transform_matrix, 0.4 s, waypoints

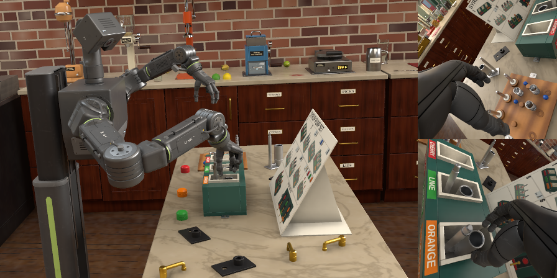R 478 -195 925, -5 4 -100, 65 76 -1, 41, tips 13 12 105, 20 66 106, 5 66 105, -8 34 55, -18 32 50. L 402 327 1051, 0 0 -100, -84 54 0, 70, tips 13 3 105, 20 -78 106, 5 -82 105, -9 -34 55, -18 -33 50. Base. Camera 486 -1825 1448, -3 97 -25, 100 2 -5
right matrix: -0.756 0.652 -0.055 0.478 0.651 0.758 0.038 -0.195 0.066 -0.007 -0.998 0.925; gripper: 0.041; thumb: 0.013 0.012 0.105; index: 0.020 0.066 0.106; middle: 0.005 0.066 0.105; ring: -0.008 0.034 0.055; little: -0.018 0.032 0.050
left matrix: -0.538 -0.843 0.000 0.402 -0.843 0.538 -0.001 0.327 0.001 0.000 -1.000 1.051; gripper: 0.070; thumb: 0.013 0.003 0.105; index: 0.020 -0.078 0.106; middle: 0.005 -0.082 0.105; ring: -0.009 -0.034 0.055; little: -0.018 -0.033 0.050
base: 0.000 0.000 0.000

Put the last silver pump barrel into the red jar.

right matrix: -0.653 0.757 -0.026 0.437 0.757 0.653 0.024 -0.261 0.035 -0.004 -0.999 0.986; gripper: 0.042; thumb: 0.013 0.012 0.104; index: 0.020 0.067 0.106; little: -0.018 0.032 0.049
left matrix: -0.624 -0.781 0.001 0.492 -0.781 0.624 0.002 0.292 -0.003 0.000 -1.000 1.022; gripper: 0.051; thumb: 0.013 -0.007 0.105; index: 0.020 -0.071 0.106; middle: 0.005 -0.071 0.105; ring: -0.009 -0.034 0.056
